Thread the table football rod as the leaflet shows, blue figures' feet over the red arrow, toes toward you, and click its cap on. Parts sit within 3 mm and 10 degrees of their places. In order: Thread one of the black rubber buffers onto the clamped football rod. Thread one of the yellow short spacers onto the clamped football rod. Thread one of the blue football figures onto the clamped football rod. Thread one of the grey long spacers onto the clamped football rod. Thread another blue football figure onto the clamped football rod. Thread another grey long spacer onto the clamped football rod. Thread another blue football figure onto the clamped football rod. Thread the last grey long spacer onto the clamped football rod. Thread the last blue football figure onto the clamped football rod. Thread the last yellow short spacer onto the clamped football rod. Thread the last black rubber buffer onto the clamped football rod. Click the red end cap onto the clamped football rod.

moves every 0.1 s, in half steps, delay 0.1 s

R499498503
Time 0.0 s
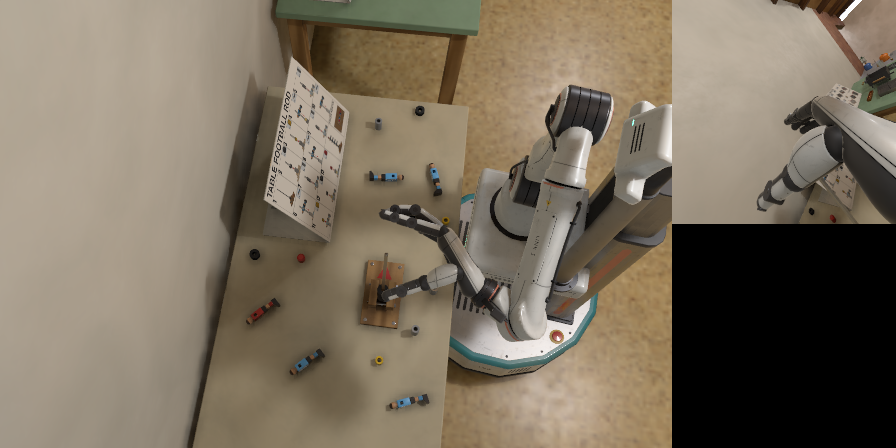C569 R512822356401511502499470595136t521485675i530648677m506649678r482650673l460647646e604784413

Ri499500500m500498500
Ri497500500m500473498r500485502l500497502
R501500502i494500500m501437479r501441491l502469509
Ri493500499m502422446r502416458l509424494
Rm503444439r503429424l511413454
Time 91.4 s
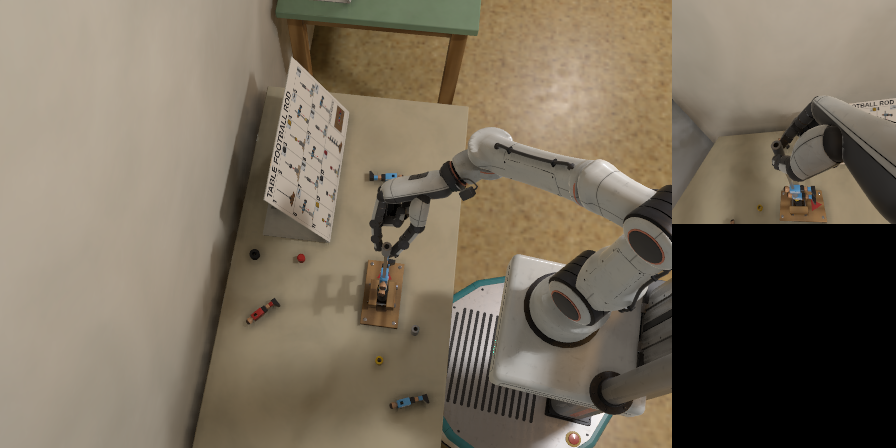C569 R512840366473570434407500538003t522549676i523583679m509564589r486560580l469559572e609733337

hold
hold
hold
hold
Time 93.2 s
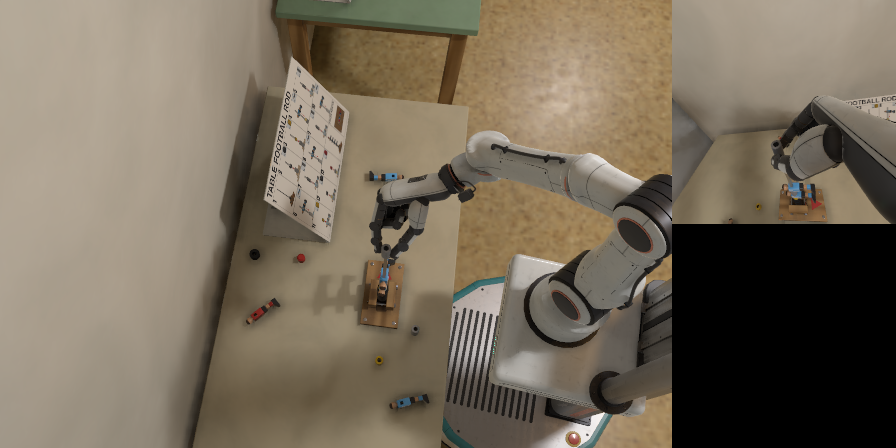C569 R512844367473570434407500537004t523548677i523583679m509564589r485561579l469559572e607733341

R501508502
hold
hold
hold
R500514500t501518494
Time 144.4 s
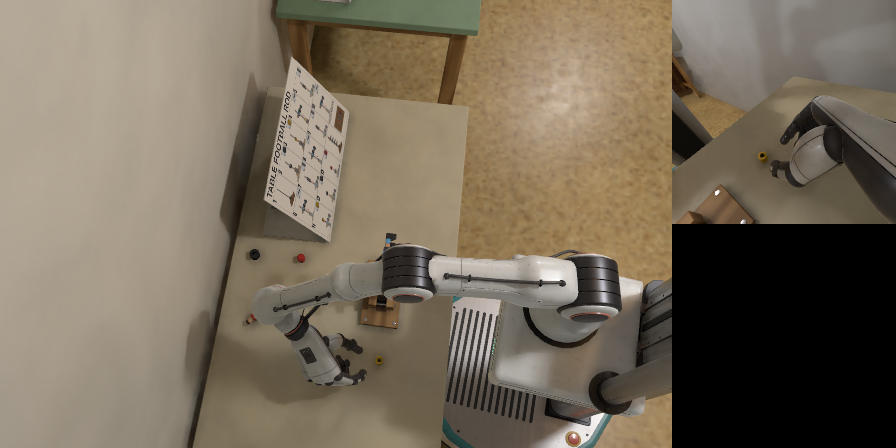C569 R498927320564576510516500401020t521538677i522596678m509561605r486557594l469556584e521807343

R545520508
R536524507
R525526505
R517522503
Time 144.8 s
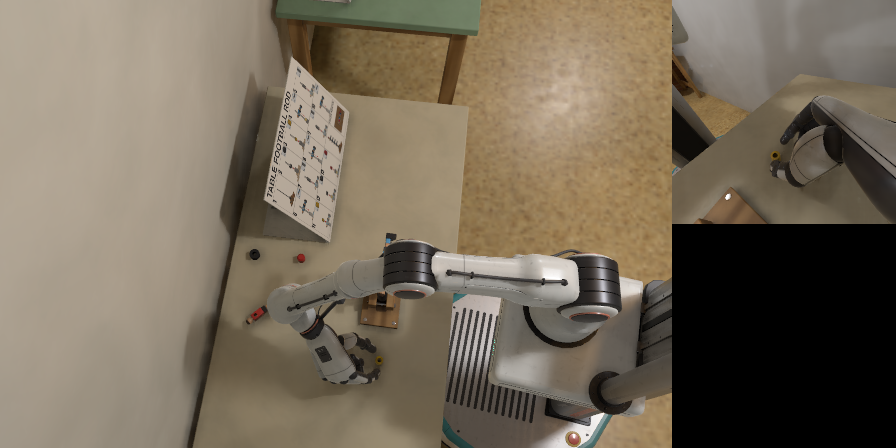C569 R506932321563577510515500401020t521538677i522596678m509561605r486557594l469556584e521806344

R508516502
R503508501
hold
hold
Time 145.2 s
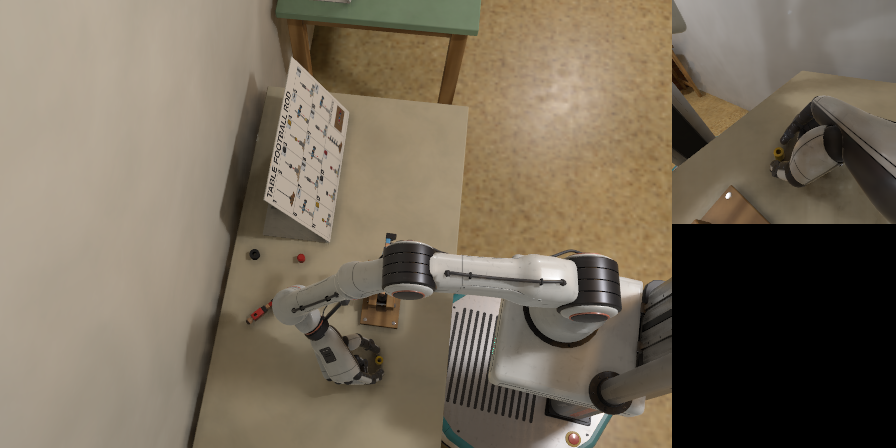C569 R507935321563577510516500401020t522538677i522596678m509561605r486557594l469556584e521808344

R504498502t500503500i500498500
R504496502t500505500i500496500
Rt500505500i500496500
Rt500505500i500496500
Rt499504500i500496500
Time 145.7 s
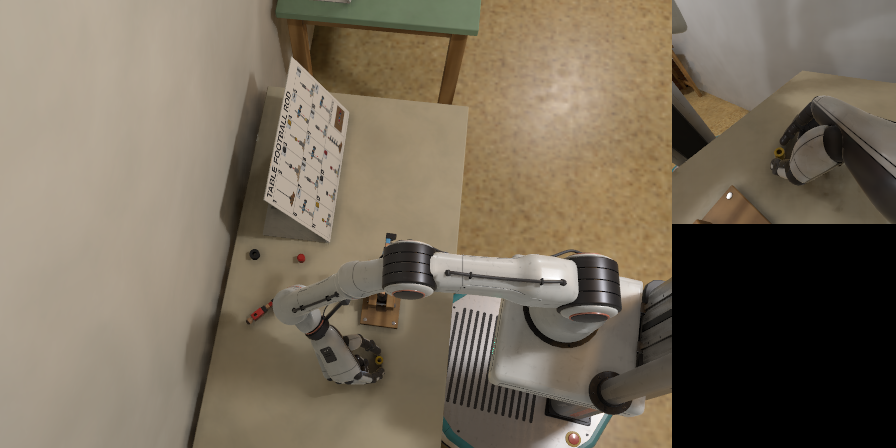C569 R507935321563577510516500401013t522542677i522592678m509561605r486557594l469556584e521807344

Rt499504500i500495500
Rt499504500i500495500
Rt500504500i500495500
Rt500505500i500495500
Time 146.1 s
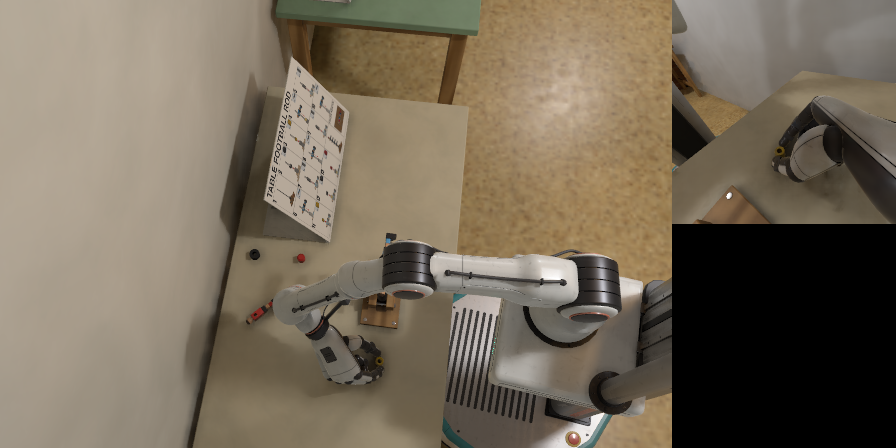C569 R507935321563577510516500401006t521547677i522587678m509562605r486557594l469556584e521807344

Rt501504499i501496499l501500500
R503496501t501510497i502490497m500500496r500501496l501500497
R503484501t502516494i503484494r500500496l501501496
R501468502500502500500t501517494i502484494m500500495r500500496
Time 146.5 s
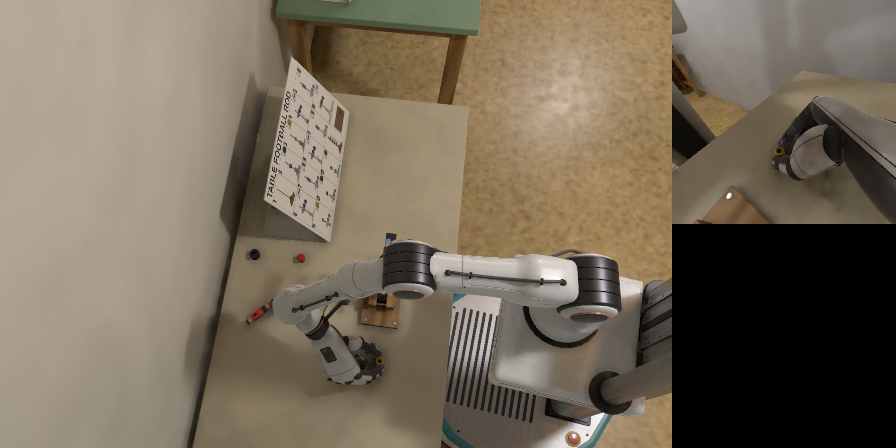C569 R508934321563577510516500401004t521548677i523585678m509562603r486557592l470556583e521806344

R490448507500512500500t501518494i502483494m500500495r500500496l501501496
R481432515500526500500r500500496
R470418530498536501500t502518495m500500496r500501496l501501497
R463406545498540501500m500500496r500501496l500501497
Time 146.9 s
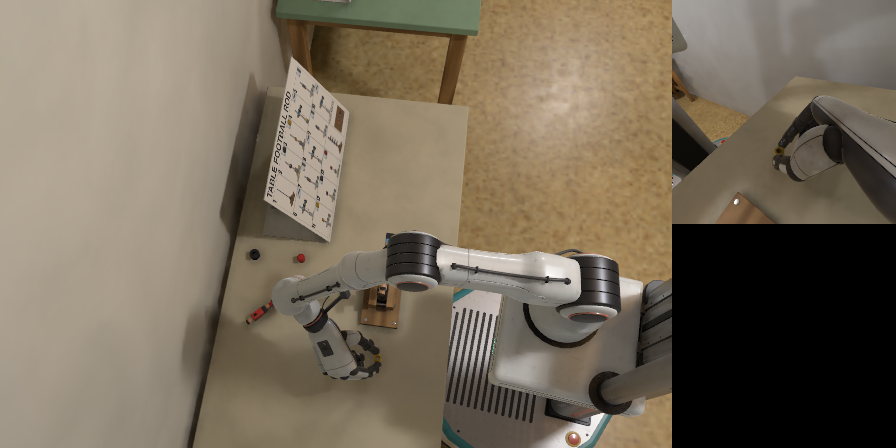C569 R504922323564577502502500400003t521549676i522585678m509562598r486557587l470557578e525794350

R459402557499544498500
R462400565499546498500m500500496r500501496l500501497
R465400573499548498500m500500496r500501496l500501497
R472404575499548498500
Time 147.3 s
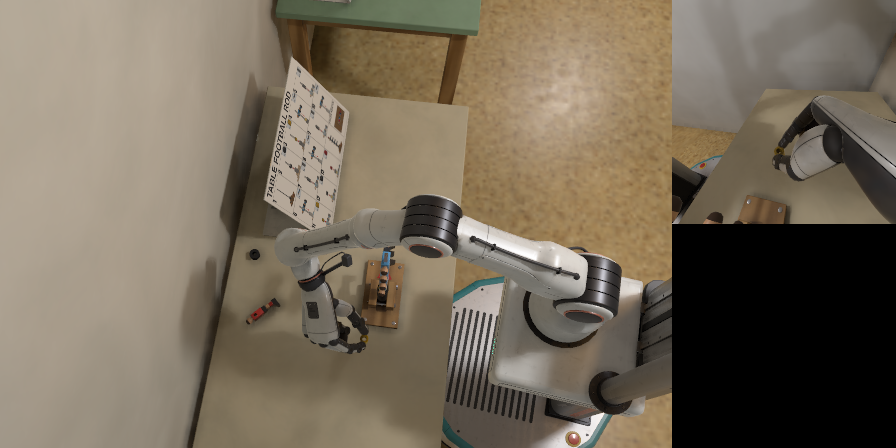C569 R495901334560578480469500405003t521549676i522585678m509562593r486558582l469559574e534779362

R476404577499548498500m500501497r499502498
R480404580499550498500
R486404582499552498500
R493406582499552498500
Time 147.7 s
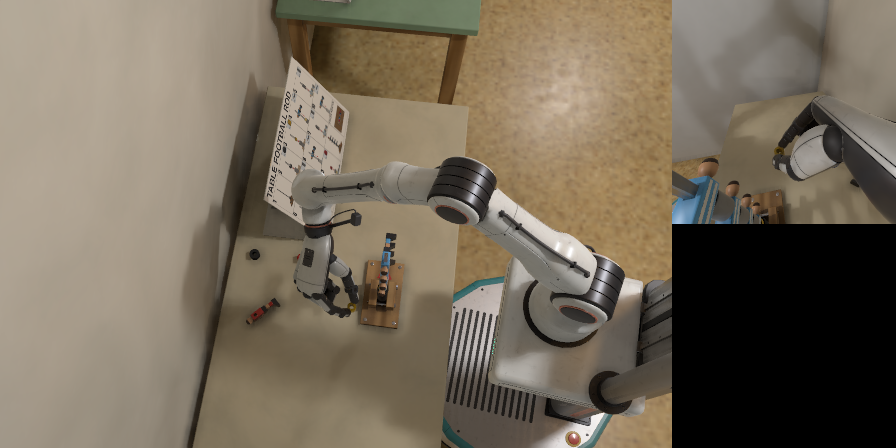C569 R489880350548577459436499423003t521549676i522585678m509563590r485560580l469559573e548765371

R500408578499552498500
R507412570500552500500
R515416565500552500500
R525418558500552500500
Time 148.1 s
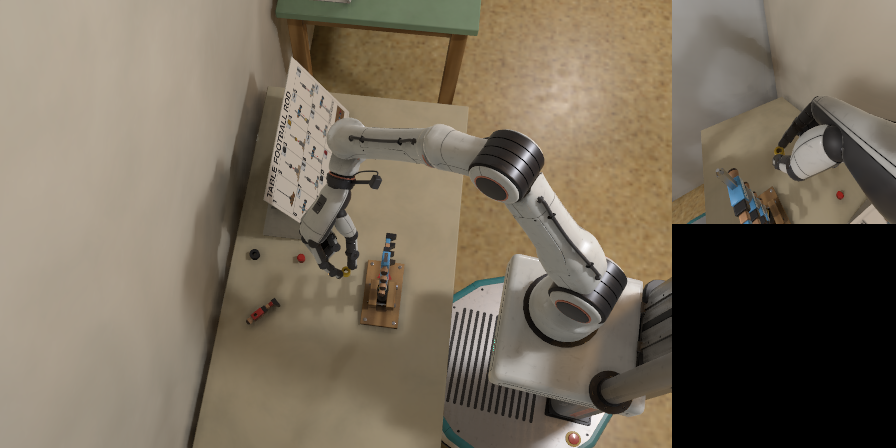C569 R488860366528577442410499456003t521549676i522585678m509563590r485560580l469559573e567750372

R535424547500552500500
R542430537499552498500
R554436521499550498500
R562444506500548500500
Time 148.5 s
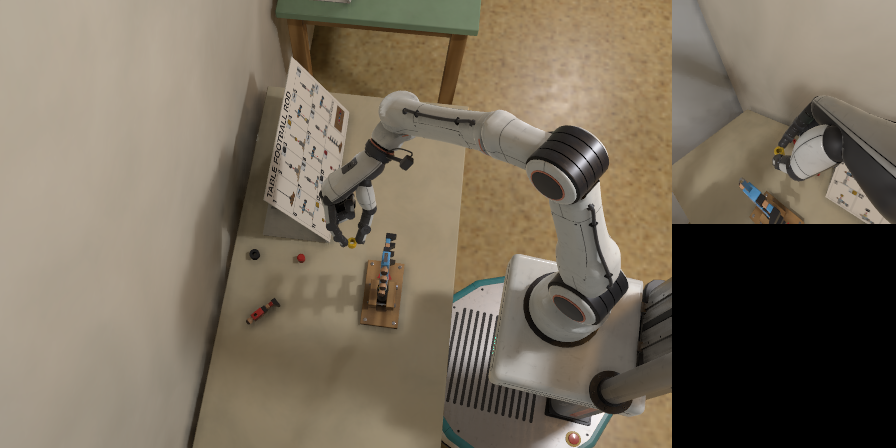C569 R495844376502576435400499495003t521549676i522585678m509563590r485560580l469559573e588738360

R566460486502542499500
R568472472502536499500
R560488464500530500500
R548502460499524498500
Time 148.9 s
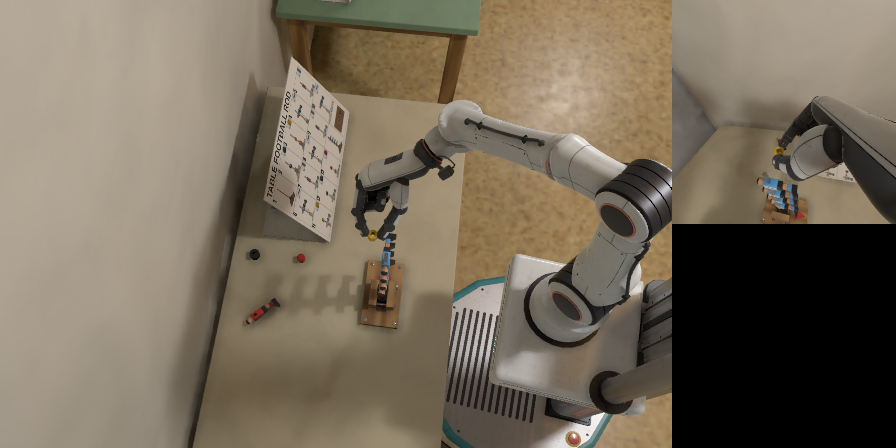C569 R508836373481576438404498528003t521549676i522585678m509563590r485560580l469559573e608733338

R528514466501514497500
R510518479501504497500
R502516492t503517495i503484495m500501499r500501499
R499508498t503515495i502486496l500500499
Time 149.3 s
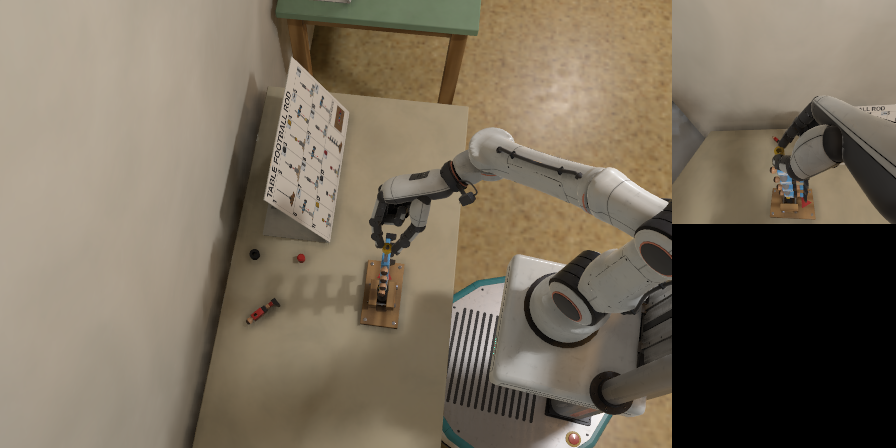C569 R513839367475576440407499538003t521549676i522585678m509563590r485560580l469559573e613733332

Rt502510497i501491498
Rt501508498i501493498r500501499
Rt501507498i501492498
hold
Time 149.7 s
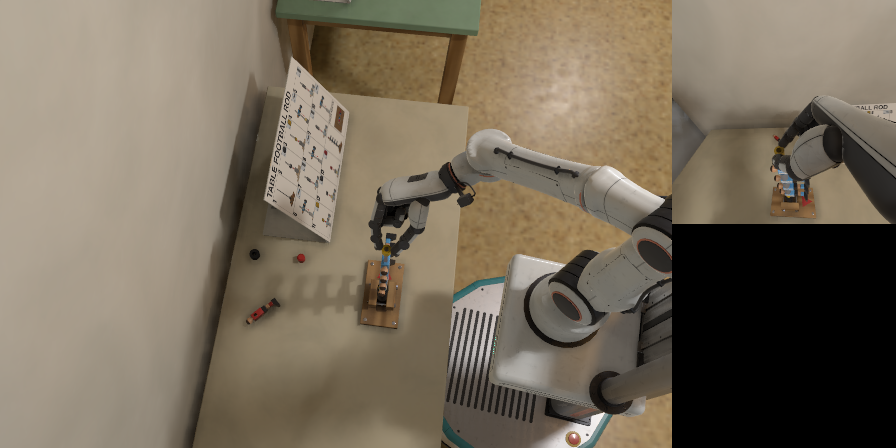C569 R513840367476576440407500537004t522549676i522586678m510564589r486561579l468559572e613733333

R500500500
R497500499
hold
hold
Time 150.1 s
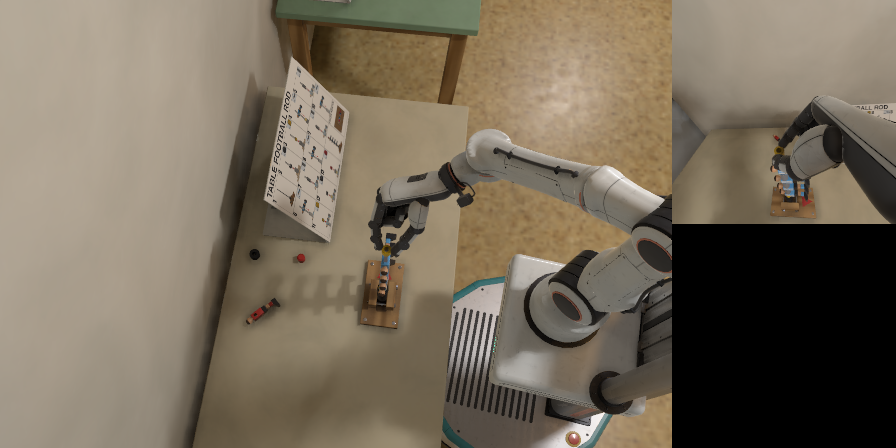C569 R512840366476576440407500537005t522549676i522586678m510564589r486561579l468559572e613733333

hold
R502500499
R502502499
R502504499
R502506499
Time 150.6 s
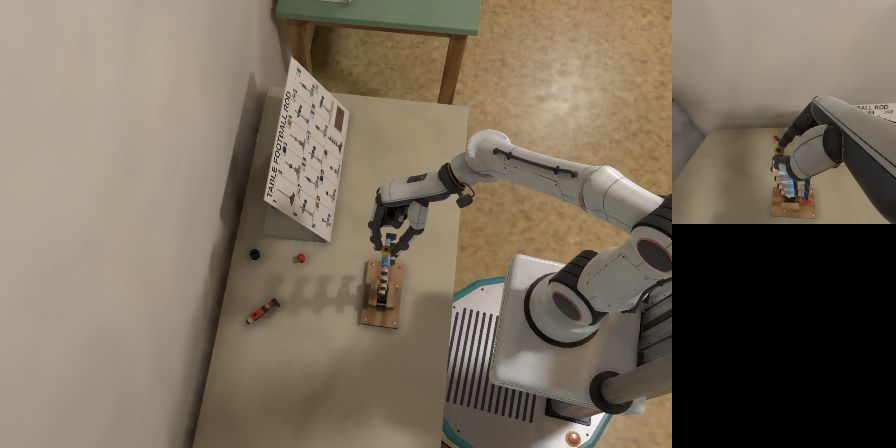C569 R512840366476576440407500537005t522549676i522586678m510564589r486561579l468559572e613733333

R502508499
R500508500
R500510500
R500510500
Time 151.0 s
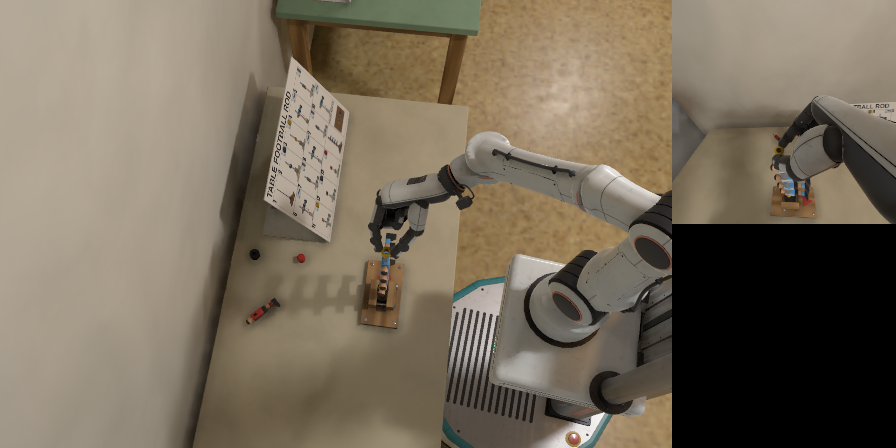C569 R512843366476576440407500537005t522549676i522586678m510564589r486561579l468559572e612733334

R500508500
R500508500
R501508502
R501508502
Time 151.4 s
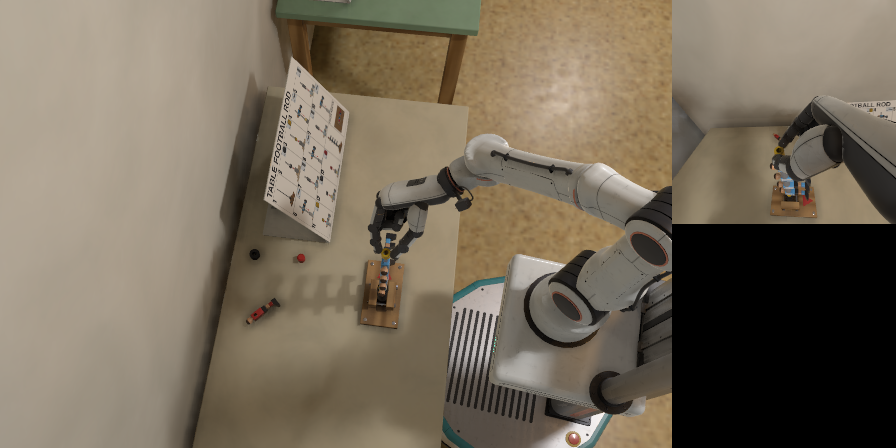C569 R512845366476576440407500537005t522549676i522586678m510564589r486561579l468559572e610733336

R500508500
R500504500500502500500
hold
hold
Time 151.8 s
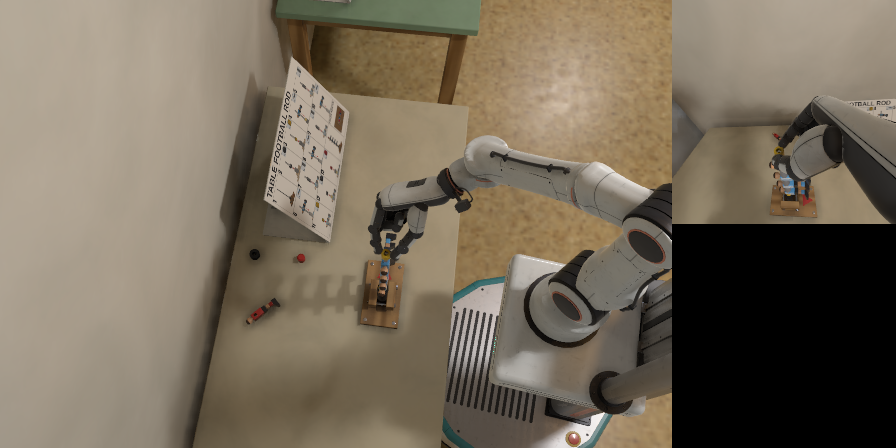C569 R512846366476576440407500538005t522549677i522585678m510564589r486561579l468559572e610733336

hold
R502510499t500508498
R502522499
R502532499
R502532499t500509498i501491497
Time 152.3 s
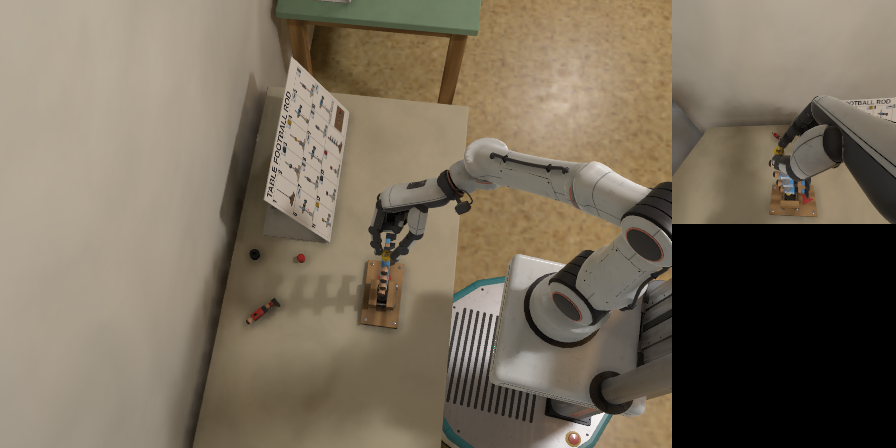C569 R512849366476576440407500537005t521549677i522585678m510564589r486561579l468559572e608733339

R500526500t501511497i502489496
R500518500t501512497i502487496
Rt501511497i502489497
Rt501508498i501492498
